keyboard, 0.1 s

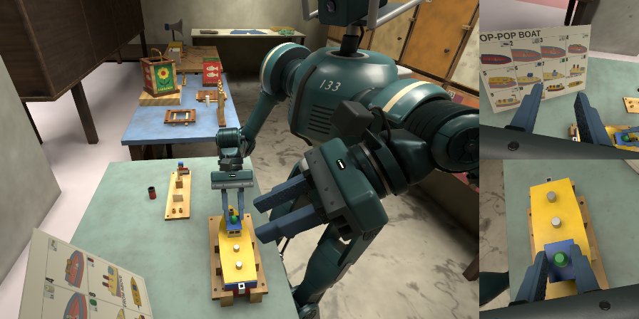R -5 513 514, 8 78 -62, -99 -1 -14, 28. L 37 236 235, -83 56 0, 1 1 100, 40. Base. Camera 1441, 1 54 84, 100 -2 0

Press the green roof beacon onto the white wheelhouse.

R> r6
